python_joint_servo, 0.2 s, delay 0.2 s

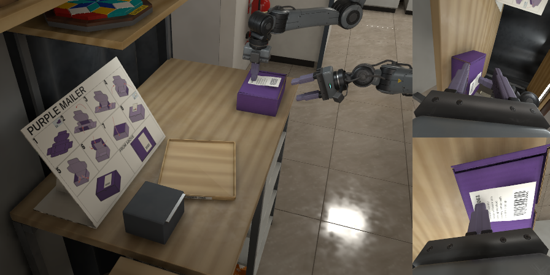R joints 15 -4 -13 80 -22 -95 -34, 502 -103 83, 3 -1 -100, -93 35 -3, 0. L joints -2 39 -69 112 44 -22 -70, 388 89 131, 86 -30 -40, 38 -14 92, 50. Torso joints 642. Base. Camera 757 1249 771, -5 -81 -58, -100 5 1
right.servo_j([0.259, -0.077, -0.228, 1.404, -0.377, -1.657, -0.594])
right.gripper.move(0.000)
left.servo_j([-0.030, 0.679, -1.202, 1.957, 0.773, -0.388, -1.219])
left.gripper.move(0.050)
torso.move(0.642)
base.move(0.000, 0.000, 0.000)

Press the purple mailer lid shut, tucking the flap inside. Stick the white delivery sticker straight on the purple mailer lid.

right.servo_j([0.258, -0.072, -0.235, 1.388, -0.374, -1.638, -0.590])
left.servo_j([-0.016, 0.727, -1.187, 1.982, 0.717, -0.415, -1.169])
